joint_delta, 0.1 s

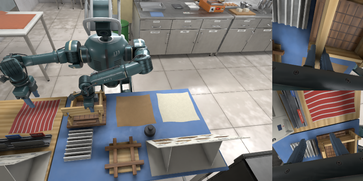R joints 104 71 -75 105 -78 116 -53, 390 -372 253, 0 0 -100, -100 1 0, 60. L joints 112 -3 -104 86 114 -77 -7, 391 -100 143, 1 -1 -100, -100 0 -1, 12. Torso joints 321. Base. Camera 940 58 862, -68 12 -72, 13 99 4

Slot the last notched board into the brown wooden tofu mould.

R499501500501500499500500 L491495478505494525502488 B500500500
